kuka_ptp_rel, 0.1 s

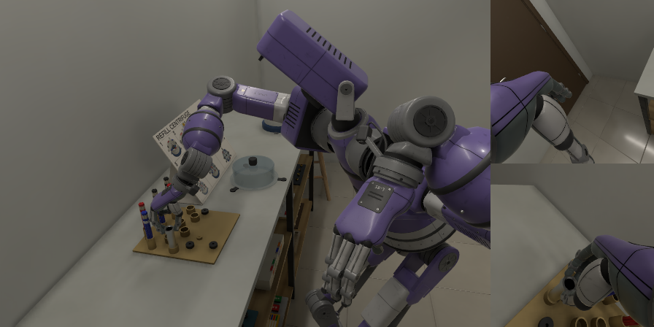R joints -40 140 58 110 57 -66 97, 571 -164 94, 0 0 -100, 96 -29 0, 22, tips 15 27 124, 24 65 125, 6 64 125, -10 40 59. L joints 138 97 -56 129 90 -109 49, 330 400 340, 0 0 -100, -92 -39 0, 96, tips 15 12 123, 21 -106 124, 4 -106 125, -13 -107 122. Torso joints 368. Base. Camera 585 753 731, -24 -86 -45, -95 31 -7

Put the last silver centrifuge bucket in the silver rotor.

R: PTP_REL {A1 1.16, A2 -0.21, A3 0.28, A4 0.30, A5 1.23, A6 -0.45, A7 -0.75}
R: GRIP(7.5)
L: PTP_REL {A1 0.02, A2 0.06, A3 0.02, A4 0.02, A5 0.04, A6 0.00, A7 -0.02}
